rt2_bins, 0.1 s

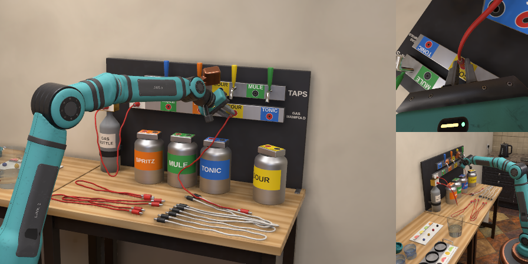R 763 -631 1077, 57 -65 -50, 23 71 -67, 14. Camera -1212 -557 1493, 97 2 -24, 3 -100 3

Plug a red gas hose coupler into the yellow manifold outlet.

0 129 128 128 128 128 129 254
